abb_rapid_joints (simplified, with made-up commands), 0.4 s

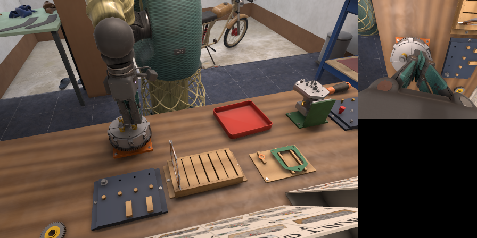R joints 153 13 2 99 -15 -56 113, 745 -307 114, 0 0 -100, 95 -31 0, 1. Torso joints 455. Base. Camera 1266 -307 529, -73 19 -65, 29 96 -4
MoveAbsJ [153.2,12.7,2.4,98.7,-15.2,-55.5,113.2], v10, fine, tool0;
g_MoveTo 0.6;
Set_torso [455.4];
Set_base [0.0,0.0,0.0];

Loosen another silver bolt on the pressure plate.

MoveAbsJ [151.9,22.3,11.7,98.5,-29.0,-59.5,78.7], v100, fine, tool0;
g_MoveTo 0.0;
Set_base [0.1,0.0,0.0];
